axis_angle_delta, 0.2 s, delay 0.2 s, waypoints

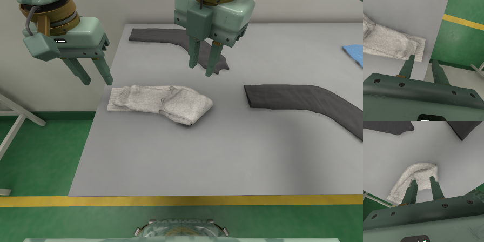R 515 -43 259, -1 3 -100, -60 -80 -2, 31. L 514 197 220, 0 0 -100, 1 100 0, 43. Base. Head 0 60. Camera 257 0 471, 50 0 -87, 0 -100 0

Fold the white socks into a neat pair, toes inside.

right position: 0.0 -6.0 2.0; rotation: -0.81 0.47 -0.36 0.5; gripper: 3.5
left position: 0.0 -0.8 -0.8; rotation: 0.03 -0.75 -0.66 0.3; gripper: 4.6
base: 0.0 0.0 0.0
head: 0.0 -0.1
